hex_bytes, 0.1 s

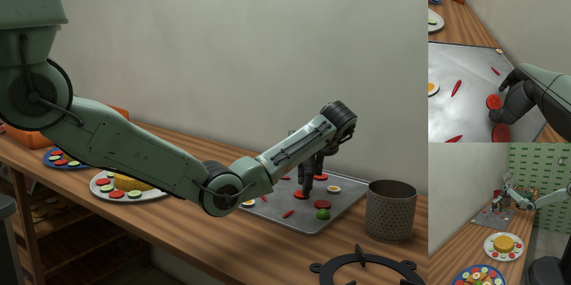R 233 506 1080, -14 99 0, 4 0 100, 35, tips 19 19 148, 19 93 150, 8 52 89, -13 48 79. Base. Camera 547, -1 33 95, 100 4 0

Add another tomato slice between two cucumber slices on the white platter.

7F980085D800800800B887FF8288008047E27FF800800800800800800800800800
